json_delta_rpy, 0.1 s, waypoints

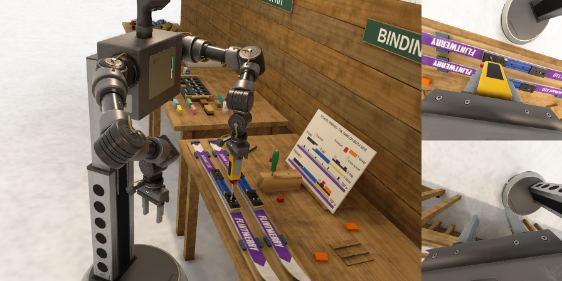R 281 -340 953, 0 0 -100, -95 31 0, 58. L 476 -36 1043, 0 2 -100, -65 76 2, 42. Base. Camera 840 -1385 1836, -30 85 -44, 93 36 8

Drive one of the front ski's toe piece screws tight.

{"right": {"position": {"x": 0.6, "y": -0.4, "z": -0.4}, "rotation": {"roll": 0.1, "pitch": 0.0, "yaw": -0.9}}, "left": {"position": {"x": 0.3, "y": -1.5, "z": -7.1}, "rotation": {"roll": -0.7, "pitch": -0.1, "yaw": -1.0}, "grip": 0.29}, "base": {"forward": 0.1, "left": 0.0, "turn_left": 0.0}}
